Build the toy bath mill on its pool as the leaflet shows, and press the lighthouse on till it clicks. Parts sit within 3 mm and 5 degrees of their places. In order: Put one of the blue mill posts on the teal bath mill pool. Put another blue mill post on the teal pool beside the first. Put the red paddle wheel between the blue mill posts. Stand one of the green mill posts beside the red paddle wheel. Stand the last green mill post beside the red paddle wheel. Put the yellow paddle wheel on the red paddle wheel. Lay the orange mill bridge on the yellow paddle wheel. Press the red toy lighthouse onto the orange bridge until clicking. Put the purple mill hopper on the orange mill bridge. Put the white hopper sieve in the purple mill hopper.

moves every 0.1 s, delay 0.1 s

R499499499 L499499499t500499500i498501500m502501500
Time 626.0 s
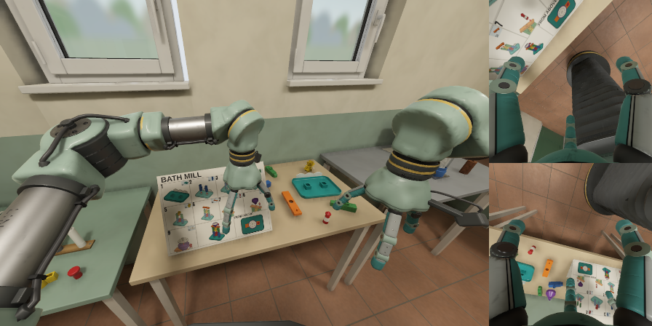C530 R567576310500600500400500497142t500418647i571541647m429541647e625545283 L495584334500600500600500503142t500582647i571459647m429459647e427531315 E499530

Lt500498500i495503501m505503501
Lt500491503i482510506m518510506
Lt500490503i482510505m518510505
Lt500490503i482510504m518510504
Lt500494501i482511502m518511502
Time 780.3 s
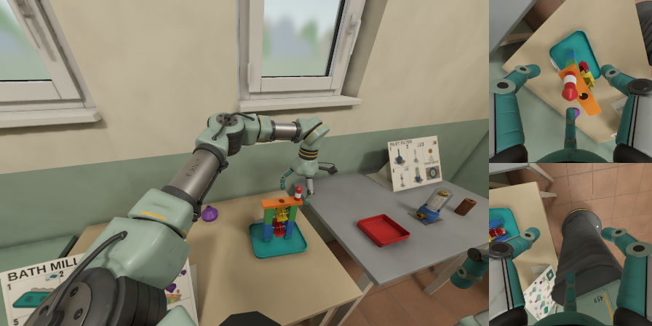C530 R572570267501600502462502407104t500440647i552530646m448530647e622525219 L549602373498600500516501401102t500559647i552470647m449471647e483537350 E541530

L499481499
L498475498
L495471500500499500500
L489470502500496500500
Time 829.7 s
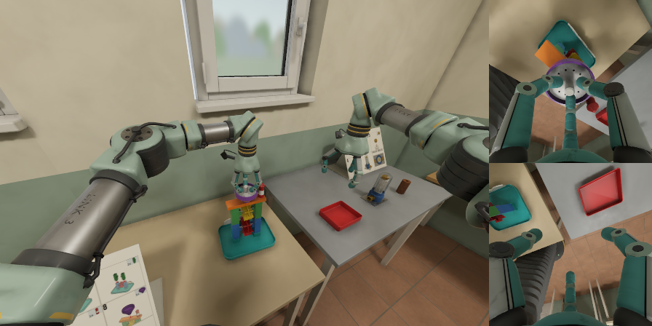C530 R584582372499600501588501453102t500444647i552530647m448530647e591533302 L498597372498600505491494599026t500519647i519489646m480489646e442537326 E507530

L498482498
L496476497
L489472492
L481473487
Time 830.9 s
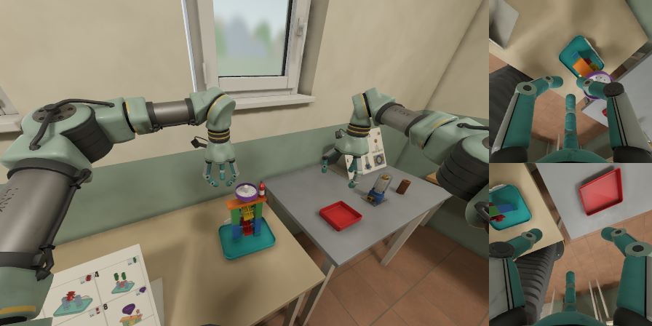C530 R584582372500600501588501453102t500444647i552530647m448530647e592534302 L477580359498600506491494599026t500519647i519489646m480489646e418525318 E507530

hold
hold
hold
hold
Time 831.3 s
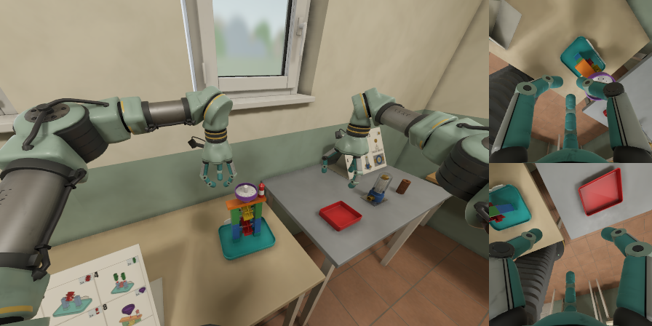C530 R584582372500600501588501453102t500444647i552530647m448530647e591534302 L476580358498600505491494599026t500519647i519489646m480489646e417525318 E507530

hold
hold
L500498499
hold
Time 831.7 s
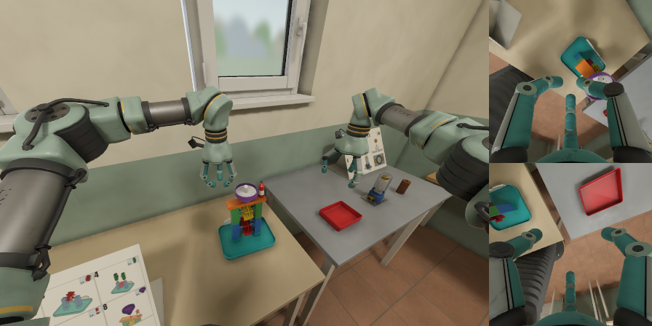C530 R584582372500600501588501453102t500444647i552530647m448530647e591534302 L476580358498600505491494599026t500519647i519489646m480489646e417525318 E507530

hold
hold
hold
hold
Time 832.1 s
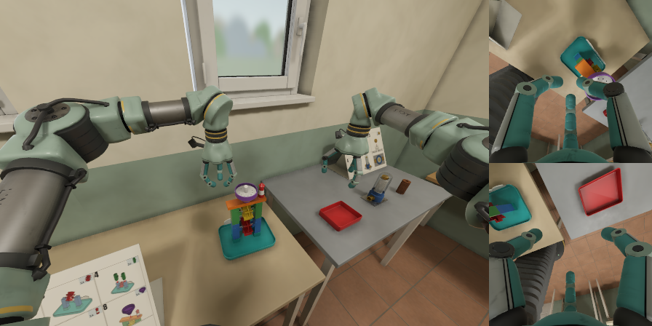C530 R584582372500600501588501453102t500444647i552530647m448530647e591534302 L476579358498600505491494599026t500519647i519489646m480489646e417525318 E507530

done
